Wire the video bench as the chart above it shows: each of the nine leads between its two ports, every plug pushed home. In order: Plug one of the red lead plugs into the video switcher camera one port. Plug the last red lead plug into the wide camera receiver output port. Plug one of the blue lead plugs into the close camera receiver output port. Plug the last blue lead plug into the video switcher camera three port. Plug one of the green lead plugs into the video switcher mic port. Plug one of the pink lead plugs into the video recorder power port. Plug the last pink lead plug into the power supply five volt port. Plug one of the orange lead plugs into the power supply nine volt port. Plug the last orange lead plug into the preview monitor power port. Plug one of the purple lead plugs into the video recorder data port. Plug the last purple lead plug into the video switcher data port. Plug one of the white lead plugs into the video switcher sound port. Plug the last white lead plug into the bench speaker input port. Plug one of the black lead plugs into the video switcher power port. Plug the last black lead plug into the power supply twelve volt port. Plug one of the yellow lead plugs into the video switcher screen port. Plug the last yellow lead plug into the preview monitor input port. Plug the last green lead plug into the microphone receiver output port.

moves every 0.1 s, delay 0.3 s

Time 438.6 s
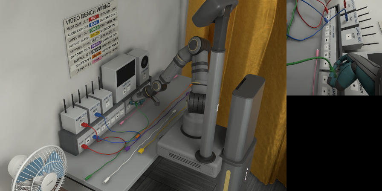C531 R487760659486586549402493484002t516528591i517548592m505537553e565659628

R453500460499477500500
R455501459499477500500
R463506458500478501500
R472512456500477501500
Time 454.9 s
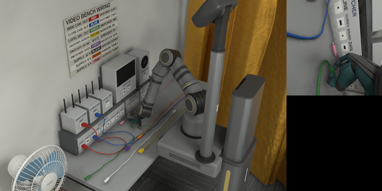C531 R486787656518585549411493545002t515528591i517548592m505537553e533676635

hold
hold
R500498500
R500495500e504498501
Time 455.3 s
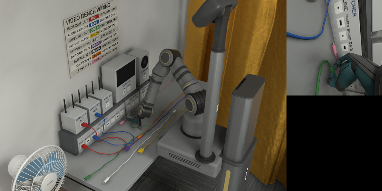C531 R486787656518585549411493545002t515528591i517548592m505537553e533676635

R500490500
R500485501
R499478500500499501500
R497473498500497500500
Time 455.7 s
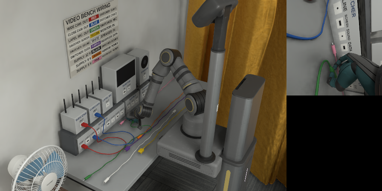C531 R486786656518585549411493545002t515528591i517548592m505537553e533676635

R492470495500493500500
R486468492500489500500
R481469489500484500500
R477470487500480500500
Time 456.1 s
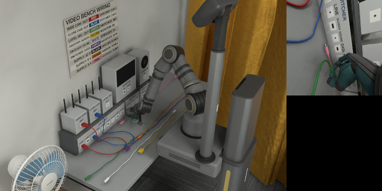C531 R485779656516585549410492543002t515528591i517548592m505537553e536670632

R475472486500478500500
R475474485500477500500e514486489
R476479483500477500500
R478484482499477500500
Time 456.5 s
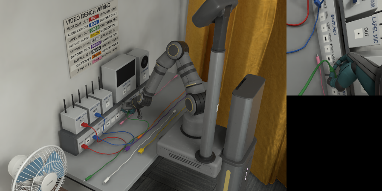C531 R478768652506585552403492525002t515528591i517548592m505537553e540662625

R480491480499477500500
R481495479499477500500
R482498477500477500500
R482500477500477501500
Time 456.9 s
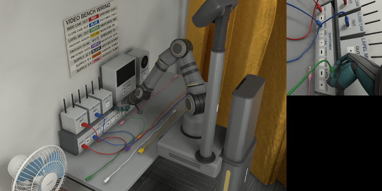C531 R469761646492586551400493497002t515528591i517548592m505537553e544658622

R483500477500477501500
R483500477499477500500
R484502476499477500500
R486505475500477500500
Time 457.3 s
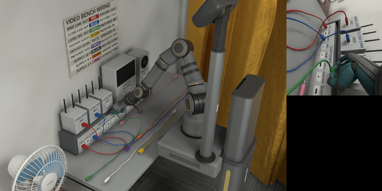C531 R462760637478585547405493469002t515528591i517548592m505537553e546659625

R489511473500477501500
R493516470500477501500
R497521467499477500500
R499525467500478500500
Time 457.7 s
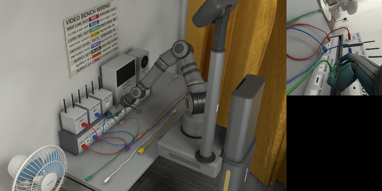C531 R456761628466586539417493444002t515528591i517548592m505537553e547665632

R498527471500480500500
R495527478500484500500
R490524490499489500500
R486521498499493500500
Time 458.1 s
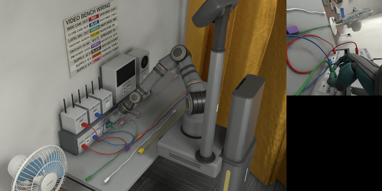C531 R455769617457585529436493424002t515528591i517548592m505537553e547675640

R485517504
R487512507
R491507506
R494503504
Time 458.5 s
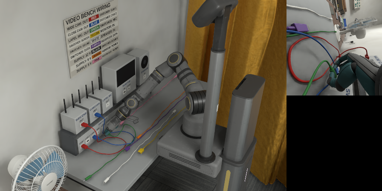C531 R451777613453586522446492416002t515528591i517548592m505537553e543688645

hold
hold
R500499501
hold
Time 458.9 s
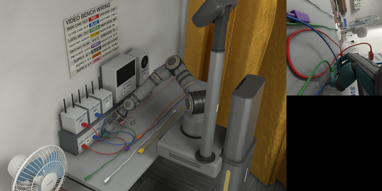C531 R448780614453586522447492416002t515528591i517548592m505537553e541693646

hold
R505498500
R509496499
R516494502
R520492507
R523492517
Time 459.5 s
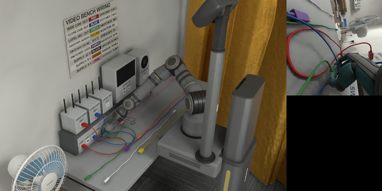C531 R448780615453586522447492416002t515528591i517548592m505537553e541693646

R522492525
R516493529
R509494528
R498497521
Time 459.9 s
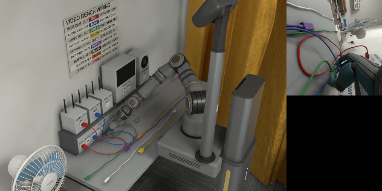C531 R454778617453585522447492416002t515528591i517548592m505537553e548690648

R489500513
R485502500
R484503490
R485503482
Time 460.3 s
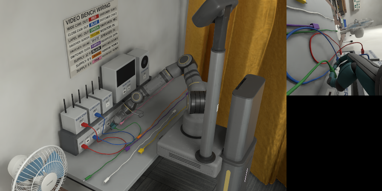C531 R458775626453586522447492416002t515528591i517548592m505537553e557694651

R485503480
R487504480
R490505482
R492506486
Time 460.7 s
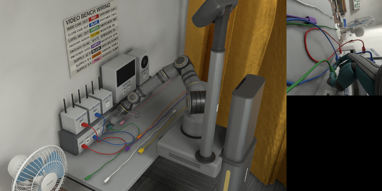C531 R453777624453586521447492416002t515528591i517548592m505537553e551694650

R494507489
R495506492
R497505494
hold
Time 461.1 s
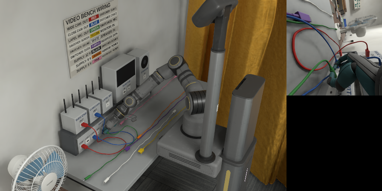C531 R449778618453586522447492416002t515528591i517548592m505537553e544693648

hold
hold
R498498500499504498500
R496497500498508496500
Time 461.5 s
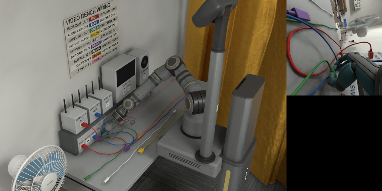C531 R447780615453586522447492416002t515528591i517548592m505537553e541693647

R494497500498508496500
R494499502498505498500
R494499503499502499500
R495500503
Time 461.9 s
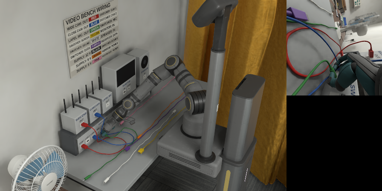C531 R447780615456587522443492418002t515528591i517548592m505537553e539691645

R497500502
hold
hold
hold
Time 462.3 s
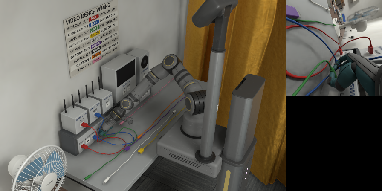C531 R445780616459588523440492421002t515528591i517548592m505537553e537690644

hold
R499499501
R498499502t502515491i502485491
R497499503t502516491
R497499504i502485490
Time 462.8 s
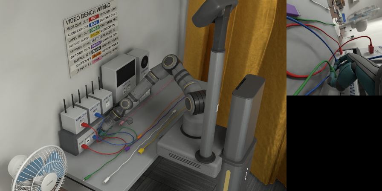C531 R445780616459588523440492421002t515528591i517548592m505537553e537690644

R496499506i503484490
R496499506
R496499506
R495499506
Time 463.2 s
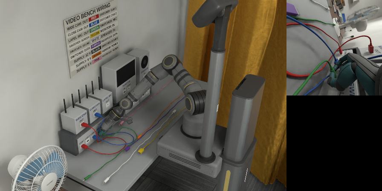C531 R444780616459588523440492421002t515528591i515548592m505537553e537690644

R494499507
R493499507
R492499507
R492500508
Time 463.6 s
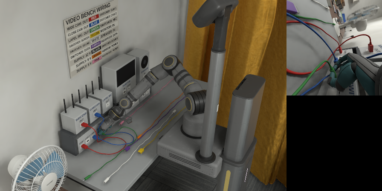C531 R443780617459588523440492420002t515528591i516548592m505537553e537691644

R493500507
R494500507
hold
hold
